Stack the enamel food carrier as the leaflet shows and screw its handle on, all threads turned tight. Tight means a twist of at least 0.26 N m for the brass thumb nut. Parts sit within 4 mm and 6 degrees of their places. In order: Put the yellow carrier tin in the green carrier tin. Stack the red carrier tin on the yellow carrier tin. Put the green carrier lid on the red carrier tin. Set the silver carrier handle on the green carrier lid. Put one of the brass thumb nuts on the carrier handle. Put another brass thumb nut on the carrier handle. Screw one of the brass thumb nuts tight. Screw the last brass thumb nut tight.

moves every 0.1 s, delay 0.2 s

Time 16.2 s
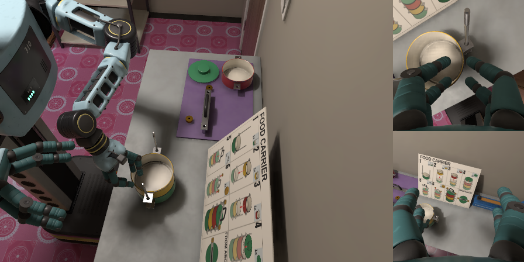C557 R443617299589545508515488402112t519434631i519566631m481566631r481434631e371660270 L452690341544587479443509419022t519519631i519481631m481481631r481519631e448643429

L523508579499502500500
L535511576499502500500
L541511574498503499500
L545511572497503499500
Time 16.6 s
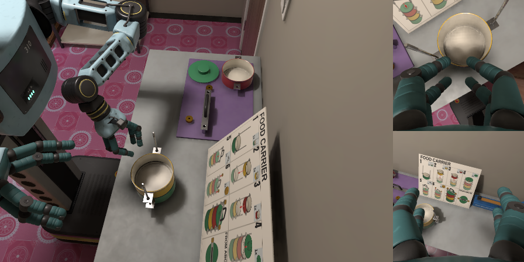C557 R443617300589545508515488402112t519434631i519566631m481566631r481434631e371660270 L455689365545586475440508420022t519519631i519481631m481481631r481519631e451645456

L548511571497504498500
L550510569497504498500
L551510568496504498500
L552509568496504498500
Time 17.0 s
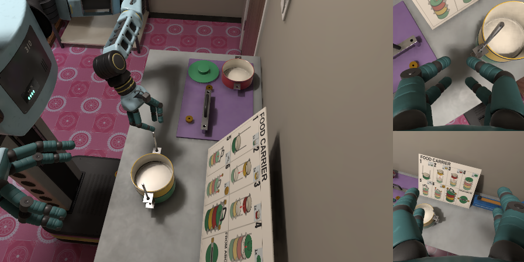C557 R443617300589545508515488402112t519434631i519566631m481566631r481434631e371660270 L472694391545584469437506423022t519519631i519481631m481481631r481519631e443645484

L553509567496504498500
L554509567497503498500
L555509566497503498500
L555509566497503498500
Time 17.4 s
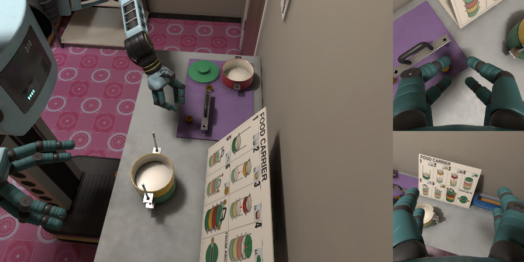C557 R443617300589545508515488402112t519434631i519566631m481566631r481434631e371660270 L487696410544582464433503426022t519519631i519481631m481481631r481519631e431644501

L555509565496503498500
L554508565496503498500
L553508564497503497500
L549507559497503497500
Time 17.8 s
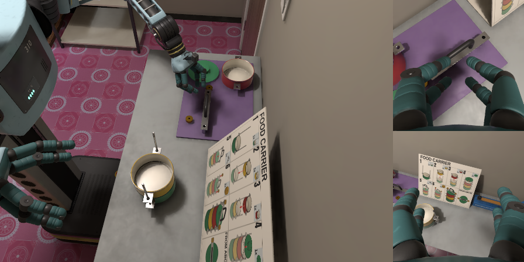C557 R443617300589546508515488402112t519434631i519566631m481566631r481434631e371660270 L508700434544580458430501428022t519519631i519481631m481481631r481519631e426644505

L544507552e509504491
L536506543498502498500
L528505534
L517503521
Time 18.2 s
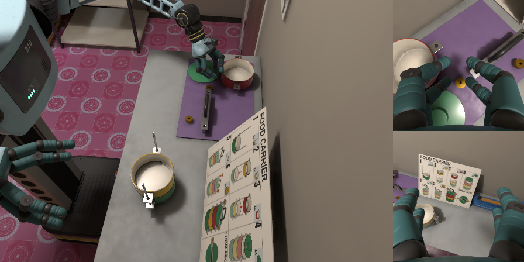C557 R443617300589546508515488402112t519434631i519566631m481566631r481434631e371660270 L521702450544578455428500430022t519519631i519481631m481481631r481519631e428646503

L508501510500501499500
hold
hold
hold
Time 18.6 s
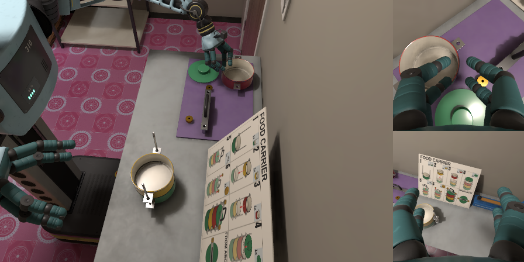C557 R443617300589546508515488402112t519434631i519566631m481566631r481434631e371660270 L527703457544577453427500431022t519519631i519481631m481481631r481519631e430647501

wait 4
L499499500
hold
hold
L502506496
L505513493
L508521489
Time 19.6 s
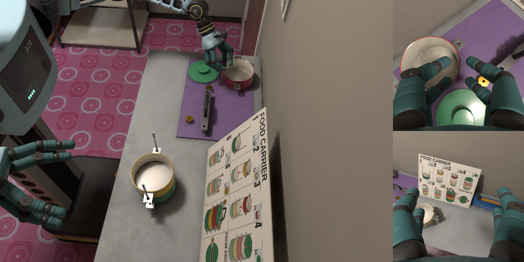C557 R443617300589546508515488402112t519434631i519566631m481566631r481434631e371660270 L528703457544577453427500431022t519519631i519481631m481481631r481519631e430647501

L509525489500499500500
L508525490
L505524493
L502522497
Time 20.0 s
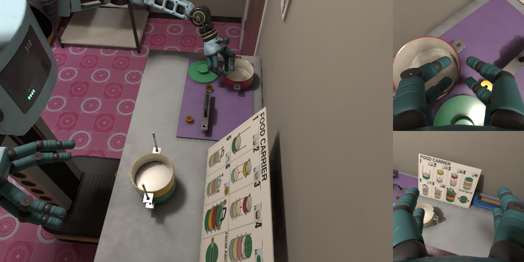C557 R443617300589546508515488402112t519434631i519566631m481566631r481434631e371660270 L531711453544577453427500431022t519519631i519481631m481481631r481519631e434651496

L500519499
L499513500
hold
L499502500
